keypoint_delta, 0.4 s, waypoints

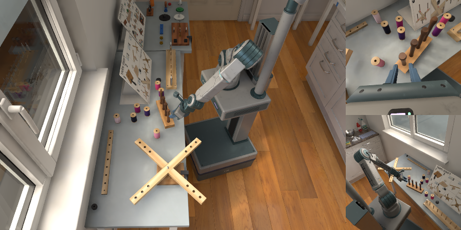R 5 1185 916, -51 81 28, 48 0 88, 29. Base. Camera 2065, 0 79 61, 100 0 0

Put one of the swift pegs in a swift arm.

R469543518500499501500499501 B500500500
